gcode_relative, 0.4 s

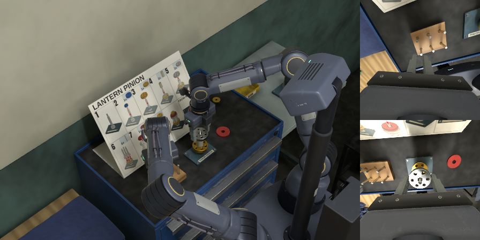R 432 -10 113, 0 -1 -100, 1 -100 1, 57. L 407 200 97, 0 -1 -100, -38 -93 1, 16. Base. Camera -466 896 1504, 52 -47 -72, -69 -72 -3

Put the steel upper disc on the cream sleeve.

T1 G91 G1 X-0.4 Y-0.2 Z-5.8 A0.0 B0.0 C0.0 S46.9
